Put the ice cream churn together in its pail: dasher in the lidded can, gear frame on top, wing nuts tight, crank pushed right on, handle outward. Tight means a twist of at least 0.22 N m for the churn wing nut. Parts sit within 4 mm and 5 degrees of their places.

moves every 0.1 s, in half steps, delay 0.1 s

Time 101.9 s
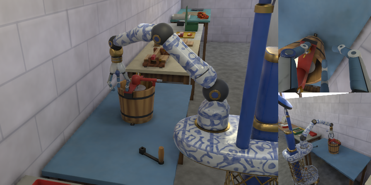C525 R468651596501600498411502545060t500449649i527516646m473516646e523567542

Rt500541490
Rt500543488
Rt500544486
Rt500544485
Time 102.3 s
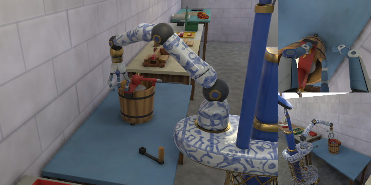C525 R469651596502600498411503545057t500454649i527516646m473516646e523567542

R482502514t500543484
hold
hold
R490498506
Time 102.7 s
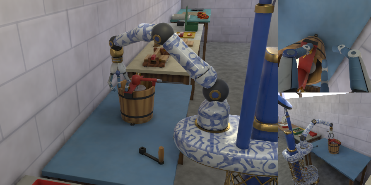C525 R469652596502600498411503546055t500456648i527516646m473516646e523567542

R496492500
R494466500t500539485
R487440505
R487430510
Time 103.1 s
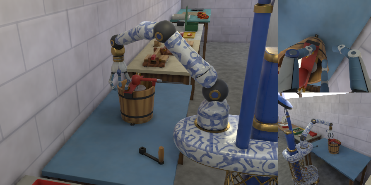C525 R470648594500600498411501545046t500471646i527516646m473516646e525564541

R497446508t500500501
R501466502t500478511
Rt500475511
Rt500483505
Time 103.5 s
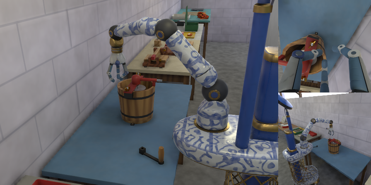C525 R468638596500600499411500545039t500480643i527516646m473516646e527563541

Rt500492502
hold
B496504500
B491511500
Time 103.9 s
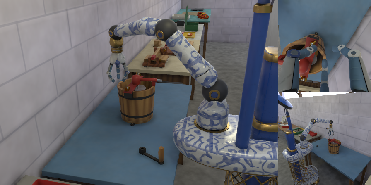C525 R468638596500600499411501545047t500468647i527516646m473516646e527563541

B484519500
B479525500
B475530499
B473532499
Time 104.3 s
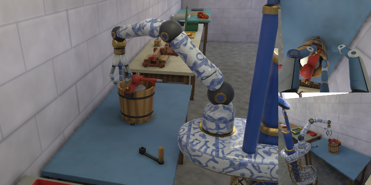C525 R473638585500600499411501545047t500468647i527516646m473516646e531563532

B473533499
B475531500
B478527500
B482521500
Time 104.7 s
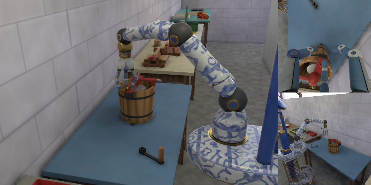C525 R480638571500600499411500545047t500468647i527516646m473516646e538563516

B487514500
B494507500
hold
hold
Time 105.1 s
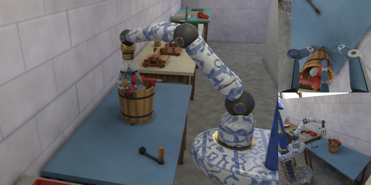C525 R484638563500600499411500545047t500468647i527516646m473516646e542563508

hold
hold
hold
R508512482500502500500t500502500i499499500m501499500
